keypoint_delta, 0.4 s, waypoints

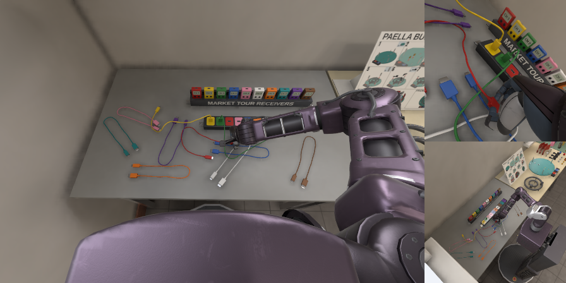R 87 625 310, 3 98 -18, -13 18 97, 6, tips 15 25 90, 15 51 91, 6 37 60, -8 34 53, -18 33 48. Base. Head 0 63. Camera 1431, 0 89 45, 100 0 0

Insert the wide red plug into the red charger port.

R500480500499502507500499495t501505499i501493497m500500495r500500498l501500497 E501500
